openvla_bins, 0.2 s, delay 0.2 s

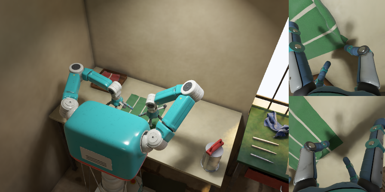R 57 163 1781, 6 62 78, -36 74 -56, 51, tips 0 -32 123, 95 0 110, 0 32 123, -96 0 109. L -180 88 1859, 3 64 77, -10 77 -63, 51, tips 0 32 123, 96 0 109, 0 -32 123, -96 0 109. Base. Camera 1460, 0 -71 -71

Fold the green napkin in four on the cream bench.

131 123 129 128 127 129 102 128 128 128 128 128 128 128 128 128 128 128 128 130 123 129 125 109 106 102 128 128 128 128 128 128 128 128 128 128 128 128 128 128 128
